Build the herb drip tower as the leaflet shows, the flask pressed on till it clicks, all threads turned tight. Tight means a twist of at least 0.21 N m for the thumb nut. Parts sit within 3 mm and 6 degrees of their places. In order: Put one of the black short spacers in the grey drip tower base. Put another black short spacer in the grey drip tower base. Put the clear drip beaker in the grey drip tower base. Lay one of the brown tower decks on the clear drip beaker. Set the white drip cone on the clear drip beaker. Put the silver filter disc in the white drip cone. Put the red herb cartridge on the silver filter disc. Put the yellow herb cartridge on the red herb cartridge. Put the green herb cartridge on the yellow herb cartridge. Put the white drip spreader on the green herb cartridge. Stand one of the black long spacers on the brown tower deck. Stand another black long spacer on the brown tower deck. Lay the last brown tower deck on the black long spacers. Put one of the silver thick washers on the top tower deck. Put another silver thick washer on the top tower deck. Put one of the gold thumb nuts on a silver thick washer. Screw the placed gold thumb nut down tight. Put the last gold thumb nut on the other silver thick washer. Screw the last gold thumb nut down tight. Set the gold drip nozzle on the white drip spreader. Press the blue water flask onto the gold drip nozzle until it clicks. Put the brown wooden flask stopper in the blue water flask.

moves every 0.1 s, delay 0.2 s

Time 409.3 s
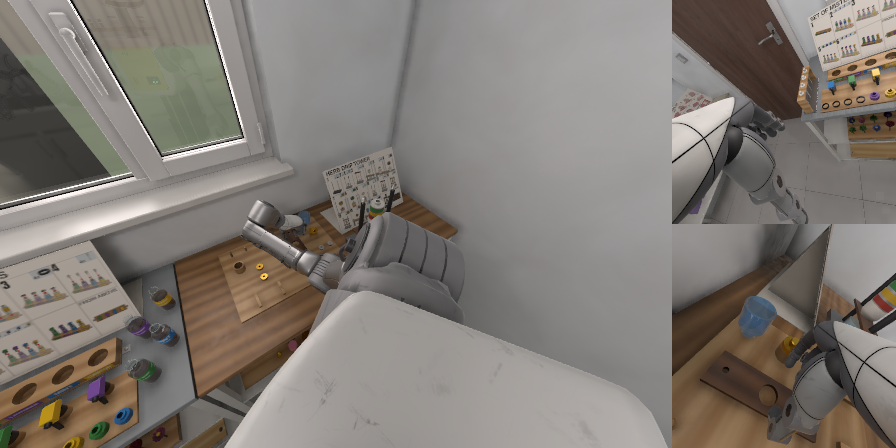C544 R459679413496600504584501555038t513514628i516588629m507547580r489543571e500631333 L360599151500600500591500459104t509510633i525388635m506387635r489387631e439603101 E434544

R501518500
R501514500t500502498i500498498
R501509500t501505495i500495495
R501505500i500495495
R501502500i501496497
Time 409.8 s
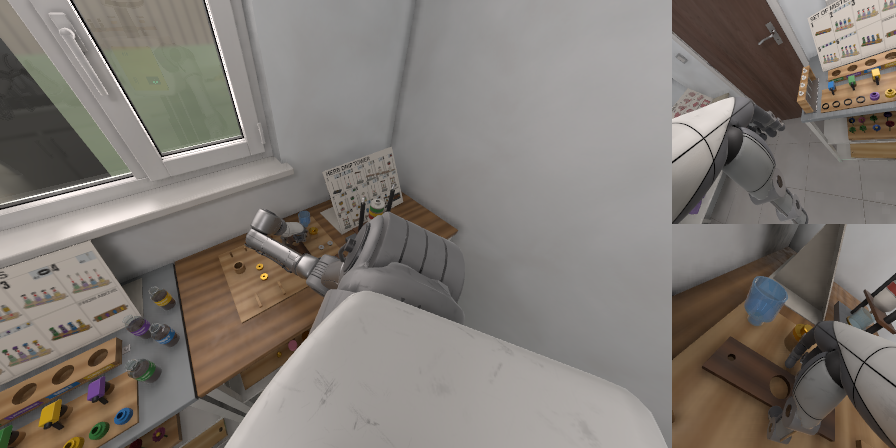C544 R459687413496600504584501555034t514516625i516585626m507547580r489543571e499632332 L360599151500600500591500459104t509510633i525388635m506387635r489387631e440603101 E434544

Rt501501499i501496499
Ri500496500
Rt501503500i499500500
Rt499502502i500497499m500500499
Rt500504502i501495499m500500497r500500498
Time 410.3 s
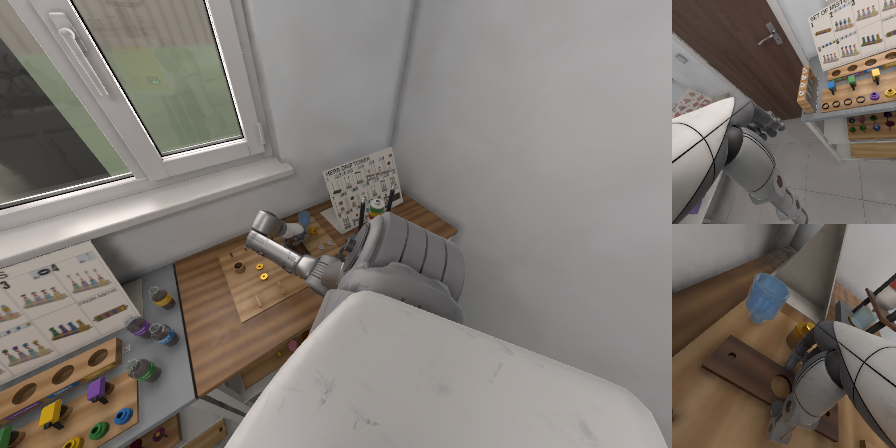C544 R458687413496600504584501555029t514518623i517581624m507547580r489543571e499632332 L360599151500600500591500459104t509510633i525388635m506387635r489387631e439603101 E434544

Rt500504500i501494499r500500497
Rt500504499m500500497r500500497
Rt500505499i501494499m500500497r500500497
R501497500t500506499i501493498m500500497r500501497
R501493500t500507499m500500497
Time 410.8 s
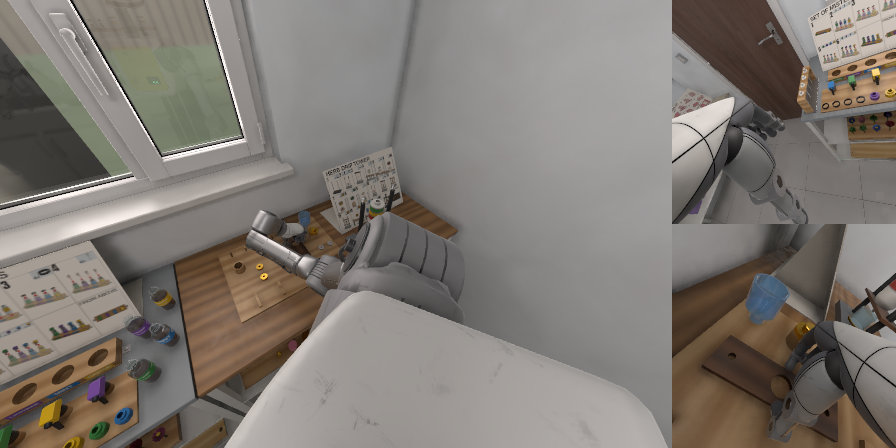C544 R458687413496600504584501555029t514519624i517580623m507547575r489543567e499632332 L360599151500600500591500459104t509510633i525388635m506387635r489387631e439603101 E434544

R502491500t501508499i501492498m500500497r500501498
R501490500t501509498i501491498r500501498
R501490500t500510498i501490497m500501498r500501497
R500488500t501511498m500501498
R501484500500499500500t501512498i502488497m500501497r500501498
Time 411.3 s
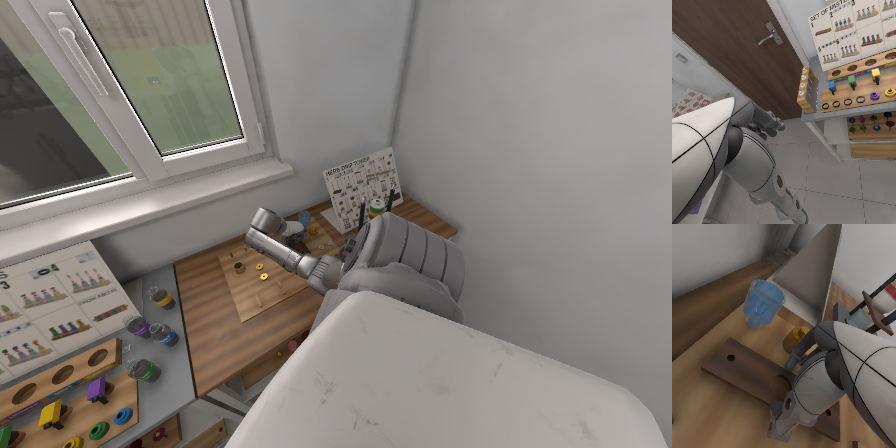C544 R459683413496600504584501555029t514519624i517579624m507548571r489545563e500632332 L360599151500600500591500459104t509510633i525388635m506387635r489387631e439603101 E434544

R502480501500496500500t501512498r500501498
R505476503500491501500t501512498e516500506
R510474507500486501500t501512497m500500499
R518470512500483501500
R524466518500482502500
